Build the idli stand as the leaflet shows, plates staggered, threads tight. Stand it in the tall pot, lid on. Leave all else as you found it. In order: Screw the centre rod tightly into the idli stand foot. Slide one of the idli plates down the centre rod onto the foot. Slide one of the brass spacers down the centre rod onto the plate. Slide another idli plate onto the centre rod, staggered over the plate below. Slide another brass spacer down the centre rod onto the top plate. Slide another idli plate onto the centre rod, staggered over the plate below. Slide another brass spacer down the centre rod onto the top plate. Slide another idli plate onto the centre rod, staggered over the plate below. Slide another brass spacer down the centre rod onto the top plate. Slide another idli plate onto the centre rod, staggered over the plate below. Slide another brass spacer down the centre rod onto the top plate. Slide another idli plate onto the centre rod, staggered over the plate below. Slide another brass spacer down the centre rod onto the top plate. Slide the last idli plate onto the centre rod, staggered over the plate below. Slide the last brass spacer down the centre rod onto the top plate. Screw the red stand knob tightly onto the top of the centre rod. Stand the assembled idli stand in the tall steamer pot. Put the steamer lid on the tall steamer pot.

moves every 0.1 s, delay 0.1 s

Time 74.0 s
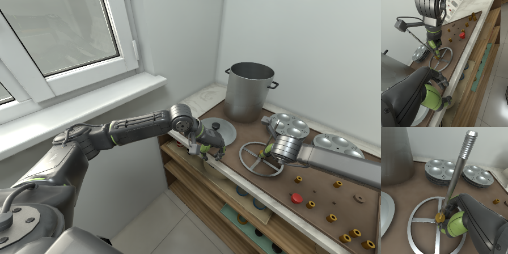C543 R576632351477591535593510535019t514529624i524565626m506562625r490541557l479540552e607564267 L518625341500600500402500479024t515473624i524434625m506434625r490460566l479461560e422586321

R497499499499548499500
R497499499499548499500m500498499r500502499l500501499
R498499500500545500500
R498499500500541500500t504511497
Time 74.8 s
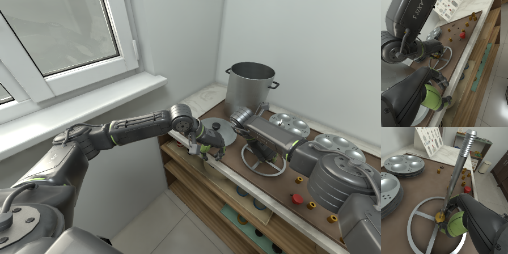C543 R576633351527591531561509422019t514530624i524566625m506562624r490543556l478542551e569572285 L518625340500600500402500479024t515473624i524434625m506434625r490460566l479461560e422585320

R501498498501509500500t503510498
R501498497t504511497i499493498
Rt504510498i499494499
R501499497500500500500t503509498
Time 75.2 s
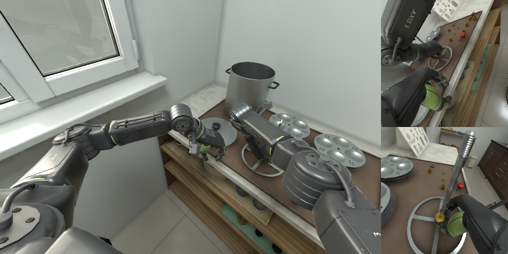C543 R576633351531591528549510413019t514530624i524566625m506562625r490543556l478542551e559572287 L519625340500600500402500479024t515473624i524434625m506434625r490460566l479461560e422585320

Rt503510497i499494498
Rt504512497i498493498m500498500
R501498497t503509498i499495499m500499500
Rt501502500i500498500
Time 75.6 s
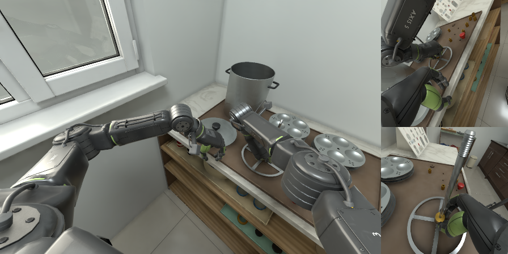C543 R575633351531591527549509413019t514530624i524566625m506561625r490543556l478542551e558572287 L518625340500600500402500479024t515473624i524434625m506434625r490460566l479461560e422586321

Rt500498500i500501500m500502500
Rt500497500i500503500m500504500
Rt500495500i500505500m500507500
Rt501495500i500503500m500506500r500499502l500499501
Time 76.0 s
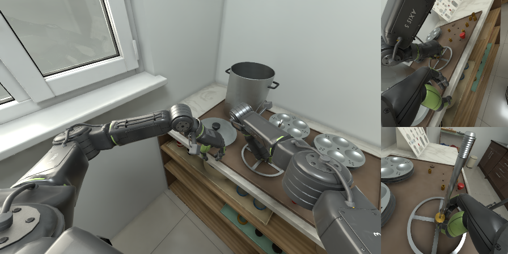C543 R576632351531591527549509413023t514527624i524568626m506563625r490543556l478542551e559572287 L518625340500600500402500479024t515473624i524434625m506434625r490460566l479461560e422586321

Rt501497500m500505500r500498506l501498505
Rr500499504l500498504
R500498498500498500500r500497504l501499506
R501499497500491500500m501500501r500498504
